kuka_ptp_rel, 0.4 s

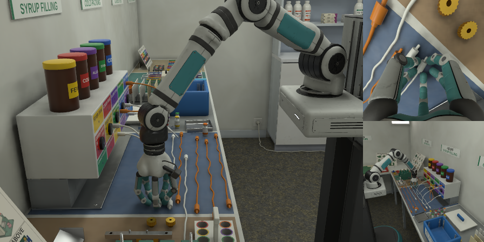R joints -26 52 88 3 39 38, 594 270 815, 0 4 -100, 97 -24 -1, 29, tips 0 -23 146, 23 -7 146, 13 18 146, -13 18 146, -22 -7 146. Torso joints 697. Base. Camera 496 1192 1375, 2 -94 -33, -100 -2 -2

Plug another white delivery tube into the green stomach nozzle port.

PTP_REL {A1 3.16, A2 -1.42, A3 2.93, A4 13.38, A5 -2.87, A6 -13.93}
GRIP(24.0)
